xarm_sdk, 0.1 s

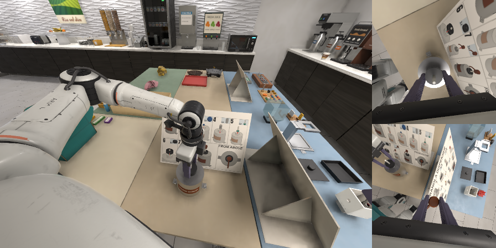R 386 -217 360, 26 15 -95, 50 -87 0, 32. L 384 160 140, 0 0 -100, 99 11 0, 55. Base. Head 30 40. Camera 144 42 590, 66 38 -64, 50 -87 0
right.set_servo_cartesian([386.4, -216.6, 360.2, -179.9, -17.3, 30.0])
right.set_gripper_position(216)
left.set_servo_cartesian([383.5, 160.4, 139.5, 179.9, 0.3, 96.2])
left.set_gripper_position(364)
base.move(0.0, 0.0, 0.0)
head.move(29.9, 40.0)

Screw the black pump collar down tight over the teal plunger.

right.set_servo_cartesian([386.2, -216.5, 359.6, -179.9, -17.4, 30.0])
right.set_gripper_position(151)
left.set_servo_cartesian([383.2, 161.3, 138.6, 179.9, 0.3, 68.7])
left.set_gripper_position(297)
head.move(29.8, 40.0)
